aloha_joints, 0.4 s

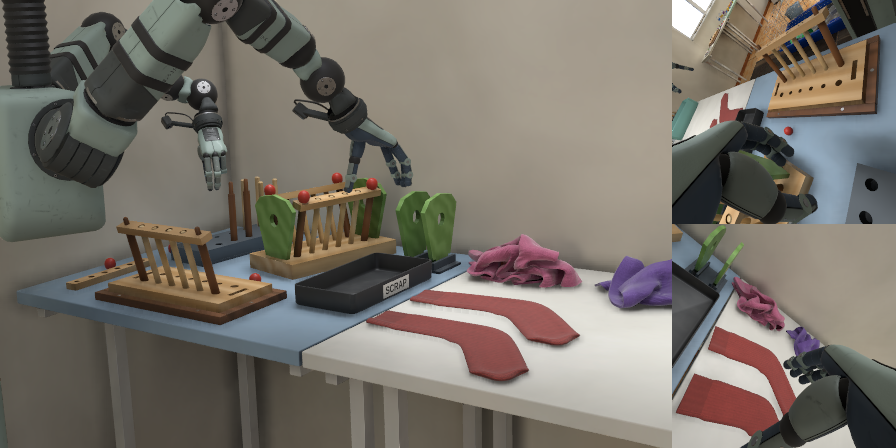R joints 150 33 28 110 38 -4 -23, 542 -237 254, 0 0 -100, 100 1 0, 81, tips 13 -10 103, 18 89 104, 3 90 105, -11 90 102. L joints 132 31 -17 74 -47 -66 -93, 486 366 183, 4 7 -100, 18 98 8, 42, tips 12 -12 105, 20 -66 105, 5 -66 105, -8 -34 55. Torso joints 724. Base. Camera -267 -1603 531, 46 86 -21, 88 -48 -4
[2.310, 0.536, -0.294, 1.295, -0.827, -1.155, -1.615, 0.52, 0.012, -0.012, 0.105, 0.020, -0.066, 0.105, 0.005, -0.066, 0.105, -0.008, -0.034, 0.055, 2.624, 0.584, 0.485, 1.926, 0.665, -0.063, -0.399, 1.00, 0.013, -0.010, 0.103, 0.018, 0.089, 0.104, 0.003, 0.090, 0.105, -0.011, 0.090, 0.102, 0.724, 0.000, 0.000, 0.000]

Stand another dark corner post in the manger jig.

[2.302, 0.565, -0.256, 1.251, -0.813, -1.191, -1.582, 0.52, 0.012, -0.012, 0.105, 0.020, -0.066, 0.105, 0.005, -0.066, 0.105, -0.008, -0.034, 0.055, 2.625, 0.584, 0.485, 1.927, 0.665, -0.063, -0.398, 1.00, 0.013, -0.010, 0.103, 0.018, 0.089, 0.104, 0.003, 0.090, 0.105, -0.011, 0.090, 0.102, 0.724, 0.000, 0.000, 0.000]
